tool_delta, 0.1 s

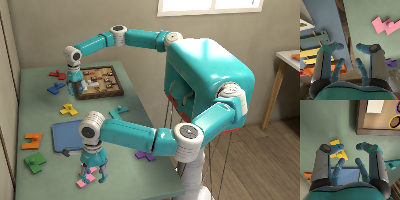R -340 903 1417, 1 100 0, 90 -1 -43, 43, tips 0 -28 123, 28 0 123, 0 28 123, -28 0 123. L -141 815 749, 0 100 -1, -78 1 63, 45, tips 0 29 123, 29 0 123, 0 -29 123, -29 0 123. Base. Camera 993, 3 55 83, 100 -6 0

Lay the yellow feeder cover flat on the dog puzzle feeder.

R457509510501500492501t500501500i500500500m500500500r500500500 L500500500500500500499t500499500i499500500m500500500r500500500 B500500500
